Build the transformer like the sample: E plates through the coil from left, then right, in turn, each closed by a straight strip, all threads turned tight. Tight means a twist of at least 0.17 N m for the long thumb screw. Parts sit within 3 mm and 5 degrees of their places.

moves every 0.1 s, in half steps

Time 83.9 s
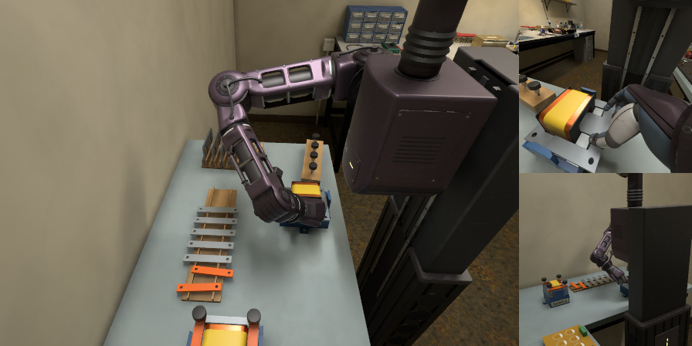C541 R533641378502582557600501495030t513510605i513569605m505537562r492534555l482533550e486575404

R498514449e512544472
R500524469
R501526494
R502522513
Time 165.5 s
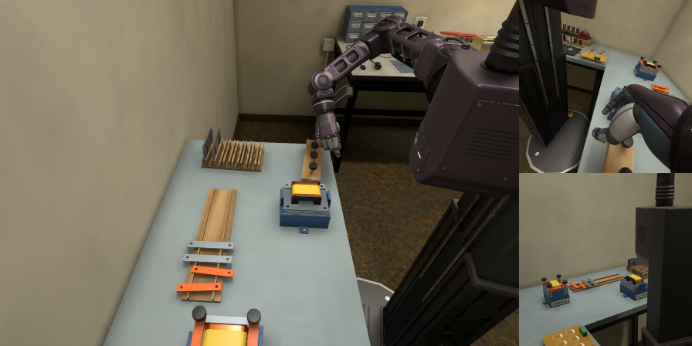C541 R565629428541590484471496404016t512519604i512560606m505536562r492534555l482533550e603564485

B480497479
hold
hold
hold
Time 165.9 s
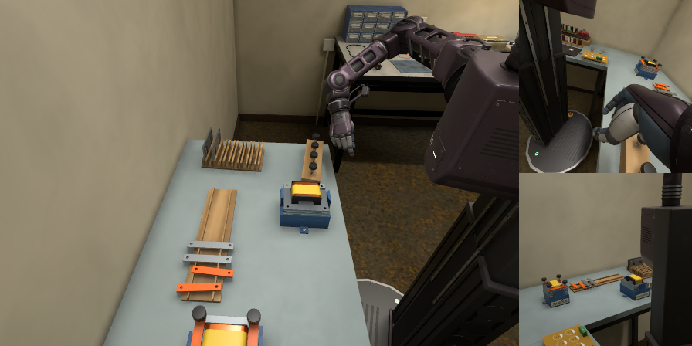C541 R572629429541590483468496405016t512519604i512560606m505536562r492534555l482533550e612564485

hold
hold
hold
hold
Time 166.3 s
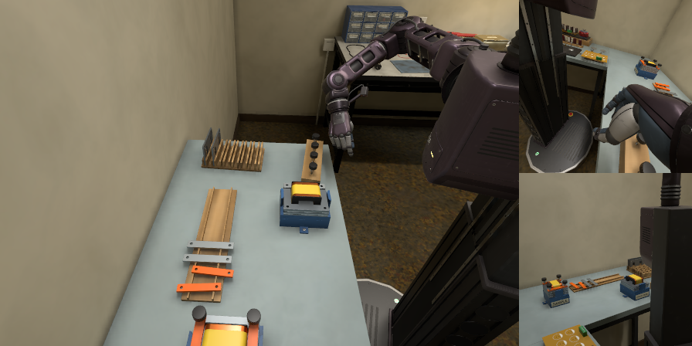C541 R572629430541590483468496405016t512519604i512560606m505536562r492534555l482533550e613564485

hold
hold
Re508512499
Re512524499
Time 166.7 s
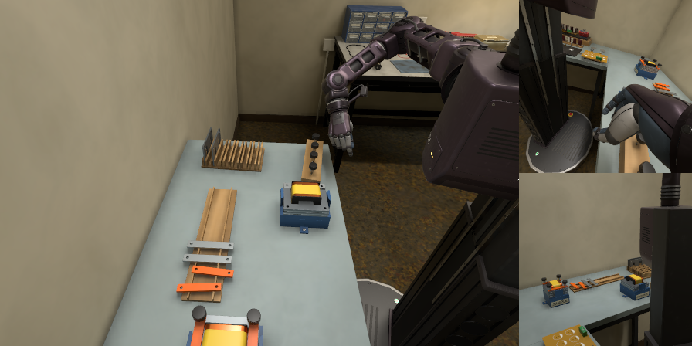C541 R571629429541590483468496405016t512519604i512560606m505536562r492534555l482533550e613564485

Re516530498
Re518532498
Re514530497
Re514528497
